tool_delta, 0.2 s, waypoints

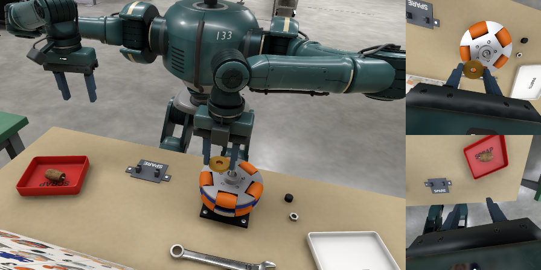R -298 349 602, 0 100 0, -100 0 8, 58. L 54 396 427, 0 100 -1, 97 0 -24, 46. Base. Camera 1369, 3 61 79, 100 -5 0

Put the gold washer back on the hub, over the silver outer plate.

R500500500500500500500 L522523500500501488489 B500500500
